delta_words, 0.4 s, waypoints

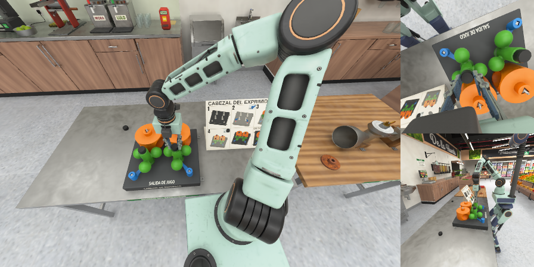R -120 526 333, 0 100 0, -100 0 3, 33. Base. Camera 672, 0 80 61, 100 0 0

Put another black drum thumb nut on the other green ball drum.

R down 6 cw 15 close 33
